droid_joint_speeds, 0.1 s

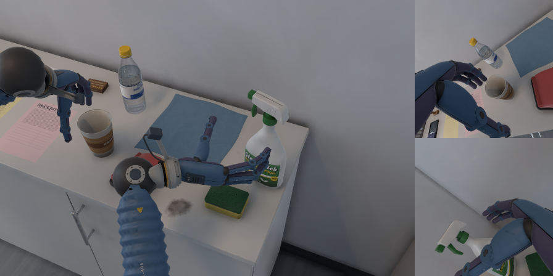R joints 15 6 -30 108 -69 -87 159, 734 -191 222, 97 -23 0, -23 -96 -14, 116, tips 15 -27 139, 23 111 142, 6 111 142, -11 111 137. L joints 47 39 -51 121 27 -103 69, 652 167 215, 0 0 -100, -97 -26 0, 99, tips 15 16 141, 23 -98 142, 6 -99 142, -10 -99 138. Torso joints 422. Camera 138 -399 917, 61 28 -74, 41 -91 -2

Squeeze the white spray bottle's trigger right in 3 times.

[-0.03, -0.01, -0.01, 0.04, -0.02, -0.01, -0.02, 0.00, 0.000, 0.000, 0.000, 0.000, 0.000, 0.000, 0.000, 0.000, 0.000, 0.000, 0.000, 0.000, 0.00, 0.00, 0.00, 0.00, 0.00, 0.00, 0.00, 0.14, 0.000, 0.000, 0.000, 0.000, 0.000, 0.000, 0.000, 0.000, 0.000, 0.000, 0.000, 0.000, -0.001]
